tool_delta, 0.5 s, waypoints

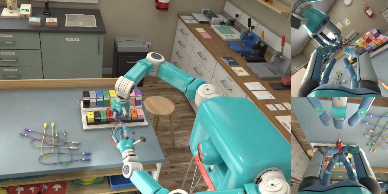R -22 883 1108, -8 97 25, -89 -18 43, 4, tips 0 -11 122, 14 0 122, 0 6 119, -7 0 119. L 1 905 1039, -30 -25 92, 95 0 31, 30, tips 0 21 123, 21 0 123, 0 -21 123, -22 0 123. Base. Camera 1123, 7 56 82, 99 -12 0

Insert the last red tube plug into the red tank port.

R528470496487486506496t500508496i485500492m500494496r507500496 L501501500t500500500i500500500m500500500r500500500 B500500500
